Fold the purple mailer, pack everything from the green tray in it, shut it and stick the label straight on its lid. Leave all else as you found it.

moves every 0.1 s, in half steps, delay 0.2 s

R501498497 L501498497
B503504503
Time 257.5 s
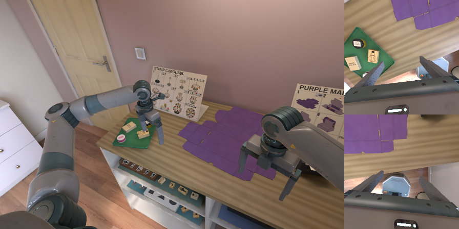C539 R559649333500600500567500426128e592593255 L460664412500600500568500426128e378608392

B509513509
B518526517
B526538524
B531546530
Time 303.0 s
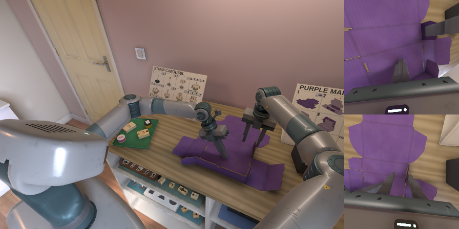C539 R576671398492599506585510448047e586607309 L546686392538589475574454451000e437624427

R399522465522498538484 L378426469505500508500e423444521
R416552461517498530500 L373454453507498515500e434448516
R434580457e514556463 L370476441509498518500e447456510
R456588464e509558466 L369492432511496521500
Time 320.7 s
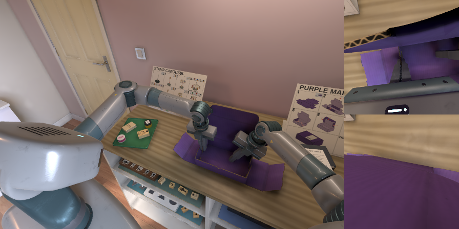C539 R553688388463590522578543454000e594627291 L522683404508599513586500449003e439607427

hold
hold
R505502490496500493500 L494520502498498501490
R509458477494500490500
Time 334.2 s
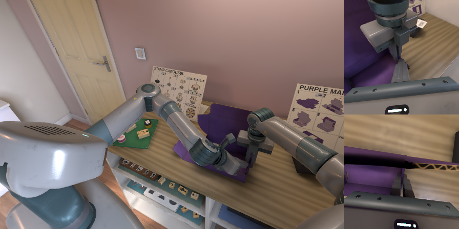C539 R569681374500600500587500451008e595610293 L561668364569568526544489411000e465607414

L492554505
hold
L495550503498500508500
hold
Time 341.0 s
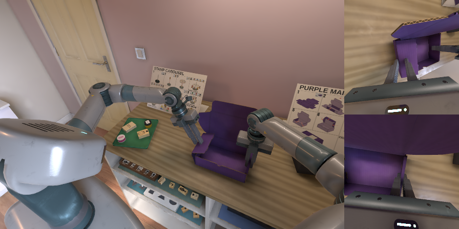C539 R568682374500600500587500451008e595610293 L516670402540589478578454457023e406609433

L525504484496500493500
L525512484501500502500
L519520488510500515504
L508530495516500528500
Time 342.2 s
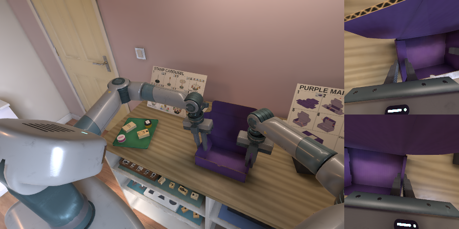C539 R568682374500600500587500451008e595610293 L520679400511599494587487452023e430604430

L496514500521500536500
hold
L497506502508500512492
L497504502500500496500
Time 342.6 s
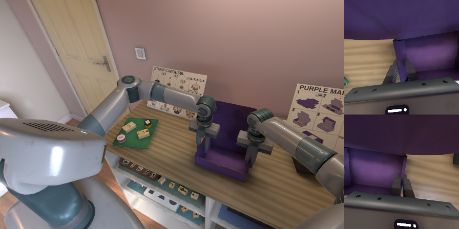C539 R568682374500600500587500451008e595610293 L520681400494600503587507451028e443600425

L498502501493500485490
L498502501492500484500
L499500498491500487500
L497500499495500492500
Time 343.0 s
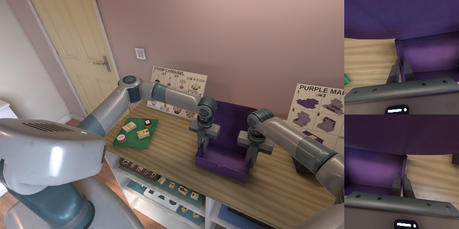C539 R569682374501600500587499451008e595610293 L519681400494600503587507451015e444600425

hold
hold
L497500499500500500493
L498500501500500500493
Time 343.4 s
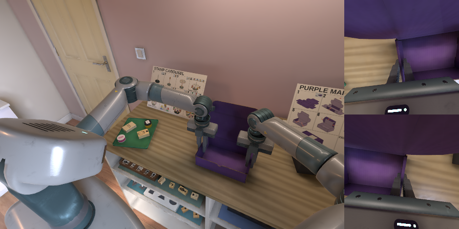C539 R569682374501600500587499451008e595610293 L520681400500600500587500451014e440602427

L500500500500500500495
hold
hold
L502504499
L502508499
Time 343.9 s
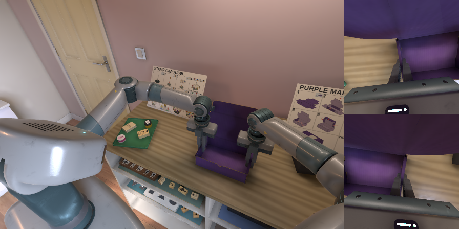C539 R569682374501600500587499451008e595610293 L519681400500600500587500451008e439602427

L502512499
L502516499
hold
hold
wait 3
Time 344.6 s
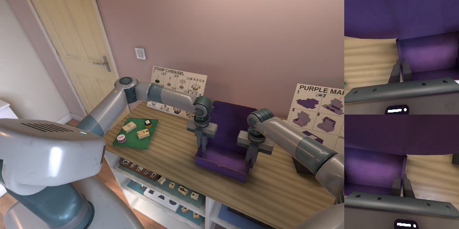C539 R569682374501600500587499451008e595610293 L519682400500600500587500451009e440602427

R496512498501500502519
hold
L501510497
hold
R499488498500500500500
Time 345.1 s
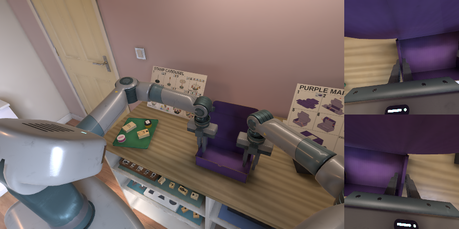C539 R568684374500600500587500451027e595610293 L520682400500600500587500451009e440602427

R499450498
R496408500502498499500
R477388505512492500500
R452394507525484498496
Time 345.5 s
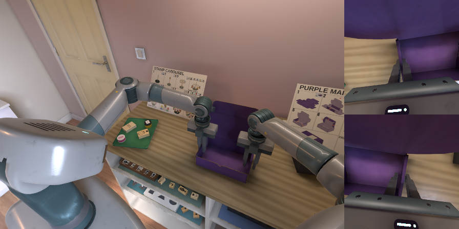C539 R569680374500600500587500451027e595610293 L520682400500600500587500451009e440602427

R420428513543474496500
R396462519556464495492
R381486521565458494500
R370498523568456495494
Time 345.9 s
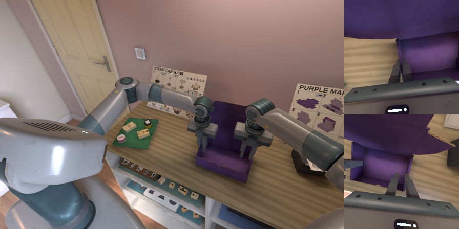C539 R561665375501599514591505459015e596603289 L520682400500600500587500451009e440602427

R366498524571456495500
R364500525571456495491
R364500537562460496500e497576502
R366502550551466498500e481574538
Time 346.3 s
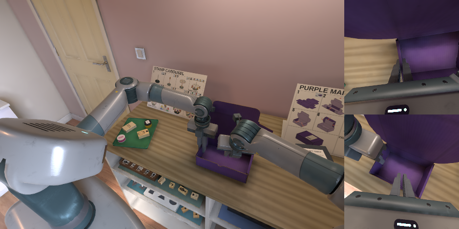C539 R542665379497588548598511484000e599609283 L520682400500600500587500451009e440602427

R369506562539474499500e469570570
R381514566531480500500e461570580
R415528549521486499500e471566554
R455542526e482556523
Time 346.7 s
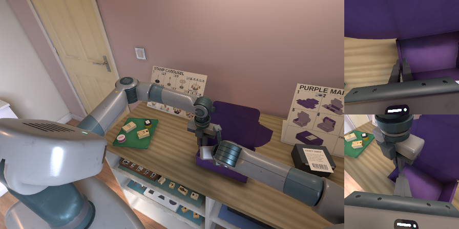C539 R525666385489573567599511503000e597620286 L520682400500600500587500451009e440602427

R487552506e494550494
R504552495503500501500e500542481
R506554494
hold
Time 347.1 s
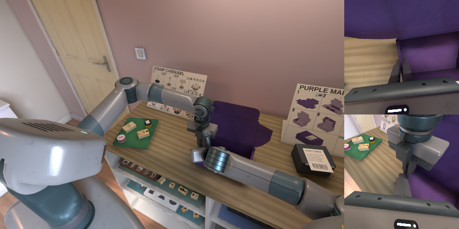C539 R515669391485565574599510511000e593629292 L520682400500600500587500451009e440602427

R501544497
hold
hold
hold
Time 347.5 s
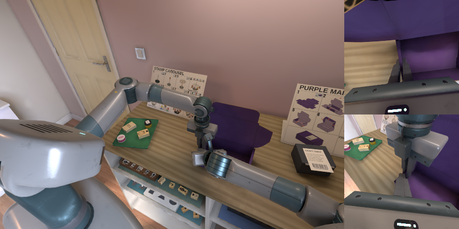C539 R516671391485563576599511511000e594632290 L519682400500600500587500451009e440603427

R501504497
R501470497
R499464498
R504464495492502498500 L497508499500500500518
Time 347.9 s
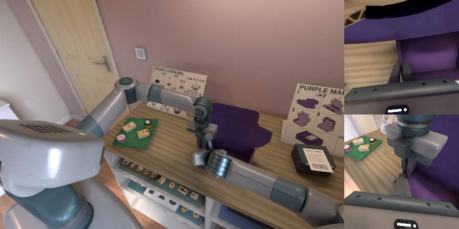C539 R516671391485564576599511511000e594632289 L519682400500600500587500451009e440603427

R528472480486512500500
R556480462474524504500 L496500498
R581484448464532506500 L497466499e499478498
R590482440460538509500 L500418500e498454497
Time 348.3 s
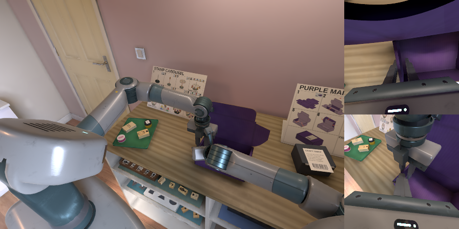C539 R518666389487568572599511507000e594626292 L519683400500600500587500451027e440602427

R593482438458540508500 L499384498e494432494
R594482435458540508500 L491376501
R595484437456540509500 L461398520500498500500
R595486437456540509500 L424428544500496500505
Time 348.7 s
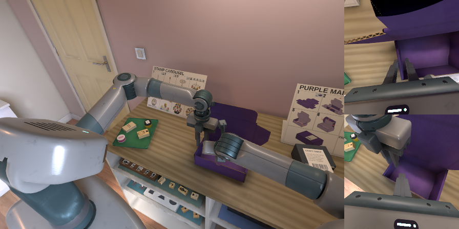C539 R532664381497582558598515485000e597616287 L520672400500600500587500451027e439597426

R593484438456540509500 L392454562500494500500
R588480437459538507500e506456472 L376464570498492501505e372490527
R560466419470528505500e510456456 L371468573498492501500e365492522
R531448397 L371468573498492501505e365494515
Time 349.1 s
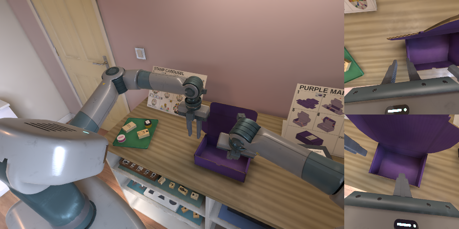C539 R547662372502593538591514461000e599608282 L509660407500600500588500453037e429590428

R505434378 L372470570500494500500e368498508
R493426369 L372470570500494500504e371500502
R487424368 L372470570501494502500
R487428375 L373470572501492502505
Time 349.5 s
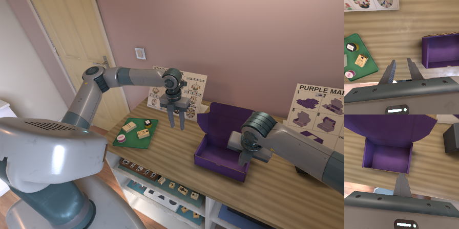C539 R552655359504596528587511452000e601601273 L492656417501600499590499456042e407589431

R490448407 L374470573501492502500
L374470573501492502505
L371472573
L372472575500494500505e393512473
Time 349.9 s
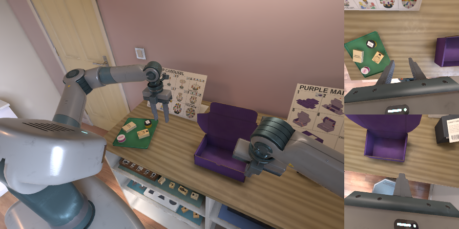C539 R551644339504596528587511451000e602595258 L470651429501600500592499460056e387589430

L371470573500494500500e397506469
L373468572500492500505
L372470570501492502500
L379470567501492502504
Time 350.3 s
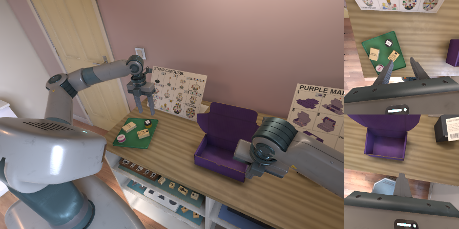C539 R551643338504596528587510451000e602594256 L450646441501600500593499463066e369591426

L411478550
hold
L478494510
hold
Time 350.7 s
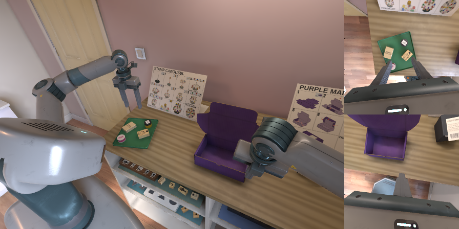C539 R551643338504596528587510451000e602594256 L433643451501600500594499466070e356594421

hold
hold
R498498497
hold
hold
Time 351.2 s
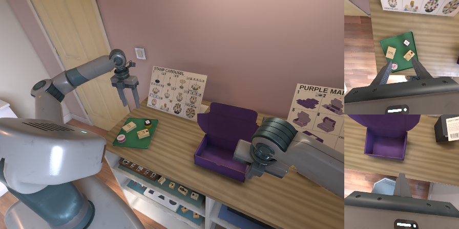C539 R551643338504596528587510451000e602594256 L431642452500600500594500466070e354594420

hold
R500498496
R502498492 L501496497
hold
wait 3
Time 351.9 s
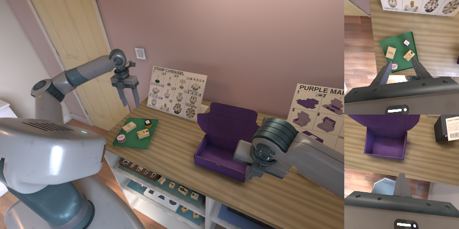C539 R551643337504596528587510451000e602594255 L431642452500600500594500466070e354594420

L503504501
L518530510504504500500
L537564524510506496497
L550590534513508494500
L557604542515510493497
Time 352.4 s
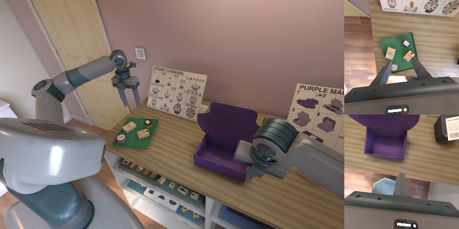C539 R551643337504596528587510451000e602594255 L432644452500600501594500466070e355594420

L560606542516510492500e530524517
L556602540516510492500e532526517
L542574528513508494500
L524542515
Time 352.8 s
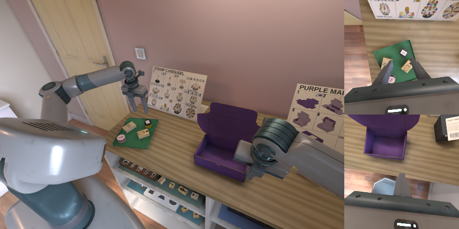C539 R551643337504596528587510451000e602594255 L441660459504600508592500461064e359598423

hold
L503504501503500498497
L501500497502500499500
hold
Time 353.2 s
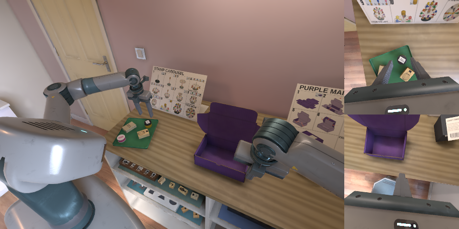C539 R551643337504596528587510451000e602594255 L445667462505599512591500459064e361601424

hold
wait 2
L498532494
L499564491500500500497
L496584490
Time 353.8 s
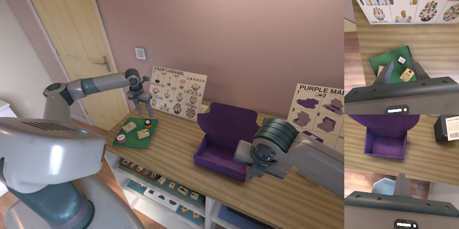C539 R551643337504596528587510451000e602594255 L445668462506599512591500459061e361601424

L498582494500500500497
L500574496
L500564496
L500546496
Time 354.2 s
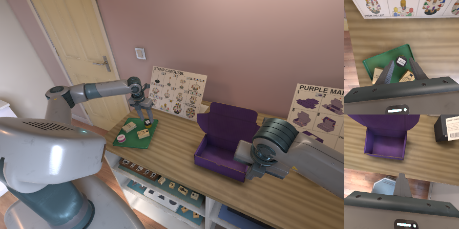C539 R551643337504596528587510451000e602594255 L445680461506599512591500459055e361605424

hold
hold
hold
L499498498
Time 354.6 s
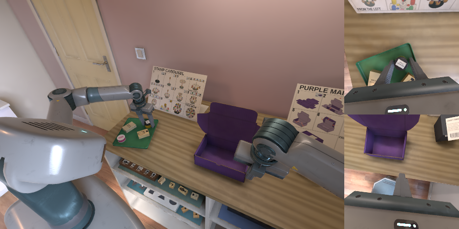C539 R551643337504596528587510451000e602594255 L445687461506599512591500459055e362608425

L499498498500500500497
L499498498500500500496
hold
L501496497502500499497
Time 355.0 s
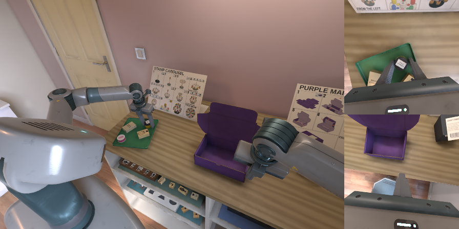C539 R551643337504596528587510451000e602594255 L445687461506599512591500459051e362608425

hold
L499496498500500500497
L499498498
L499498498500500500497
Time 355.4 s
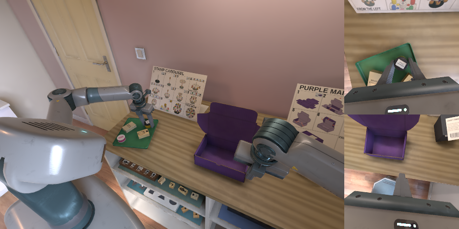C539 R551643337504596528587510451000e602594255 L445687461506599512591500459045e361608425

hold
hold
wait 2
L501460497e506480501
L504422495
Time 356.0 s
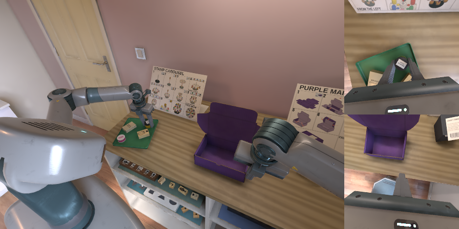C539 R551643337504596528587510451000e602594255 L445687461506599512591500459044e361608425

L525394479
L549390457500502500500
L577412434500504500500
L596436420e577466524
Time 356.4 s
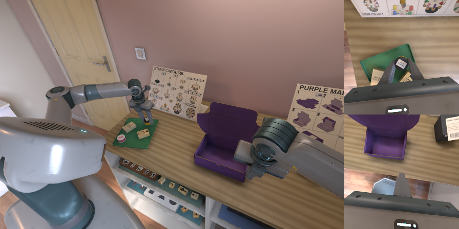C539 R551643337504596528587510451000e602594255 L446679461506599512591499459044e361605424

L607464411501504502500e595468527
L613480406
L616490402500504500500
L616496400
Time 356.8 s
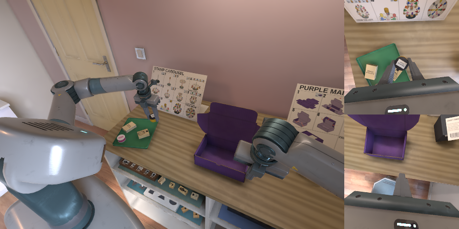C539 R551643337504596528587510451000e602594255 L459668450506599513590500457044e371599428

L616498400
L615500401499504498500e631488512
L616500400e632484506
L617498401
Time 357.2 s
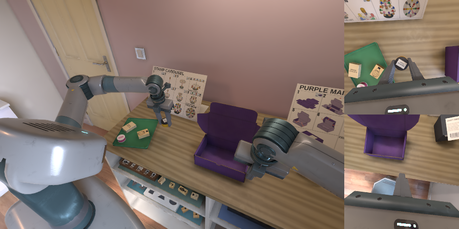C539 R551643337504596528587510451000e602594255 L477667436506599513590500456044e388597431

L617498401500504500500
L616500402
L616500402
L616500402499502498500e641496472
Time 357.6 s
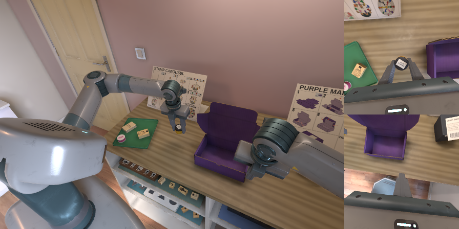C539 R551643337504596528587510451000e602594255 L495667421506599513589500454044e409594432

L615498401499504498500e637494465
L615498401e637498458
L615498401e639502450
L616500402e634502443
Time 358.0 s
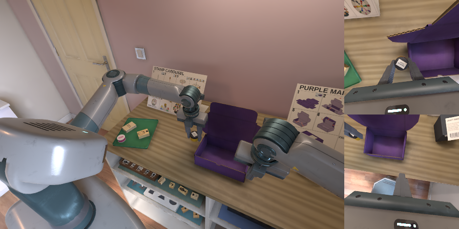C539 R551643337504596528587510451000e602594255 L514667406506599512588500453044e431593428

L616500402499504498500e630500436
L609500407e619502434
L579498431e588504449
L545498459e553508468
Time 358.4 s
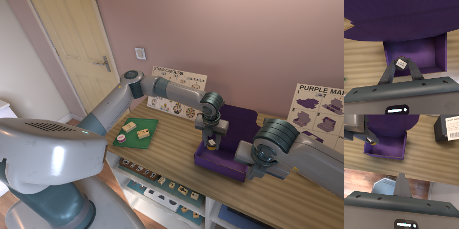C539 R551643337504596528587510451000e602594255 L532668391506599512588500452044e452593420

hold
hold
hold
hold
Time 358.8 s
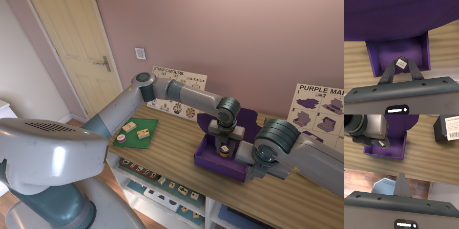C539 R551643336504596528587511451000e602594255 L542668383506599512587500451044e463593414

hold
hold
L496498500
L494498502
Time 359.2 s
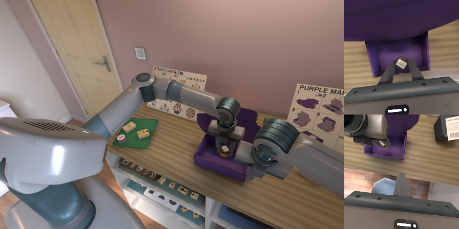C539 R551643337504596528587510451000e602594255 L543668383507599512587500451044e463593414

hold
hold
hold
L496532500
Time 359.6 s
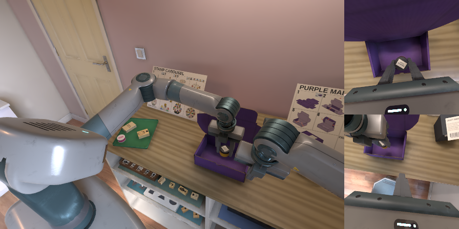C539 R551643337504596528587511451000e602594255 L542668383507599512587500451044e462593414

L496568500
L496596500
L497600499
L497582499e511550498
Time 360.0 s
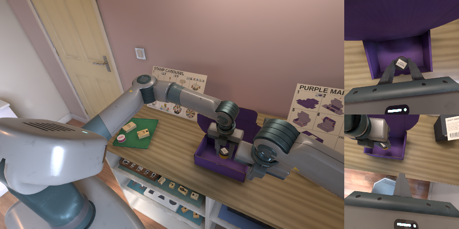C539 R551643336504596528587511451000e602594255 L542671383507599511587500451044e463596414

L498560497e510536496
L496534498
hold
hold
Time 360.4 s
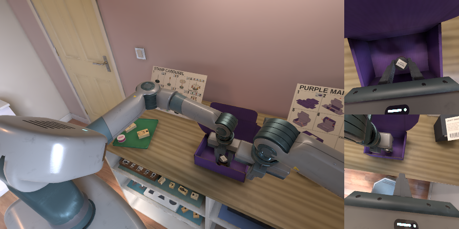C539 R551643337504596528587510451000e602593255 L542686383506599512587500451044e464604415

hold
hold
L497498499500500500511
hold
hold
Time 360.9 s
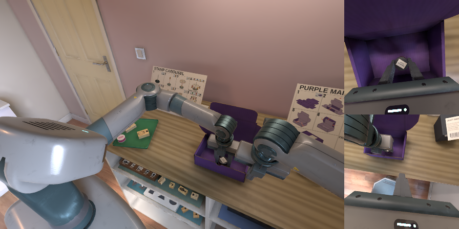C539 R551643337504596528587510451000e602594255 L542688383507599512587500451044e464605415

hold
L498492501
L498458501
L497418502
L490382504
